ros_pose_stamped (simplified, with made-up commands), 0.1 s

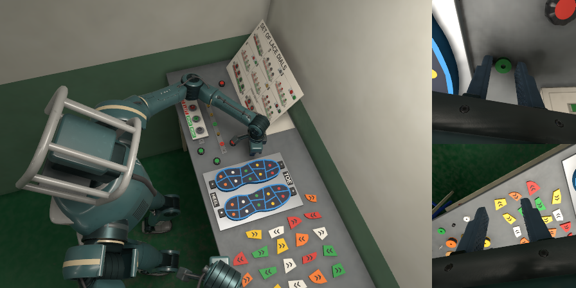R 350 -270 311, 0 0 -100, 0 100 0, 44. L 526 257 15, 1 1 -100, 0 100 1, 31. Base. Camera 317 -295 1156, 4 45 -89, 100 -4 3
right_pose: {position: {x: 0.3503, y: -0.2698, z: 0.3109}, orientation: {x: 0.000, y: 1.000, z: 0.001, w: 0.001}}
right_gripper: {position: 0.0441}
left_pose: {position: {x: 0.5261, y: 0.2572, z: 0.0153}, orientation: {x: 0.000, y: 1.000, z: 0.004, w: 0.003}}
left_gripper: {position: 0.0309}
base: {forward: 0.0000, left: 0.0000, turn_left: 0.000}

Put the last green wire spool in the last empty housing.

right_pose: {position: {x: 0.3502, y: -0.2699, z: 0.3106}, orientation: {x: 0.001, y: 1.000, z: 0.000, w: 0.001}}
left_gripper: {position: 0.0159}
base: {forward: 0.0000, left: -0.0001, turn_left: 0.000}
